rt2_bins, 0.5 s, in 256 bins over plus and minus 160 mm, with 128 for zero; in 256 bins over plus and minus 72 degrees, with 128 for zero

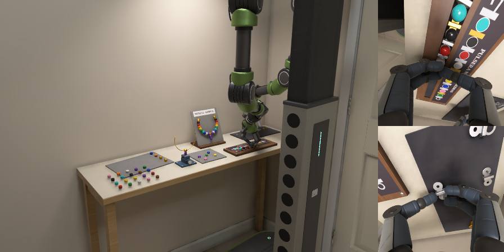R 395 -255 833, 1 -5 -100, 97 -25 2, 11, tips 0 -15 129, 12 15 130, -12 12 130. L 265 -71 822, -4 -13 -99, 99 11 -5, 0, tips 0 5 126, 12 -5 126, -12 -4 130. Base. Camera -920 1343 1487, 74 -61 -29, -63 -77 -1

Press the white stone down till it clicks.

0 128 128 128 128 128 128 238 128 128 128 128 128 128 128 128 128 128 128 126 128 128 128 254 128 128 128 128 128 128 128 128 128 128 128 128
